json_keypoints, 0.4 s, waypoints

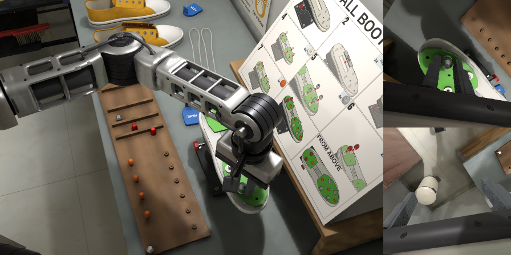R 321 -98 355, 0 0 -100, 0 100 0, 110. L 541 228 179, 0 0 -100, -82 57 0, 23. Base. Camera 474 -176 873, -5 61 -79, 100 9 0
{"right": {"points": [321.1, -98.0, 475.2, 321.1, -162.8, 355.1, 321.2, -32.8, 355.3]}, "left": {"points": [541.0, 227.7, 299.3, 523.4, 240.3, 179.4, 558.3, 215.9, 179.2]}, "base": [0.0, 0.0, 0.000]}

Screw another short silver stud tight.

{"left": {"points": [541.3, 228.0, 300.0, 520.9, 220.8, 180.1, 560.9, 235.4, 179.9]}, "base": [-0.1, -0.1, 0.000]}
